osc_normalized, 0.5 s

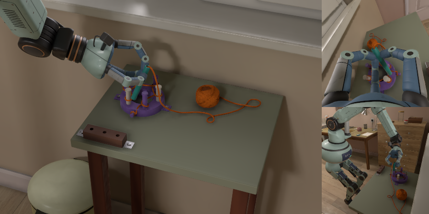R 577 -161 115, 27 -89 -36, -57 16 -81, 7, tips 0 -7 132, 17 10 132, -6 3 132. Base. Camera -333 -488 777, 75 24 -62, 31 -95 1

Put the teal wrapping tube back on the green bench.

[-0.183, 0.005, -0.001, 0.000, 0.000, 0.000, 1.00, 0.000, 0.000, 0.000, 0.000, 0.000, 0.000, 0.000, 0.000, 0.000, 0.000, 0.000, 0.000]
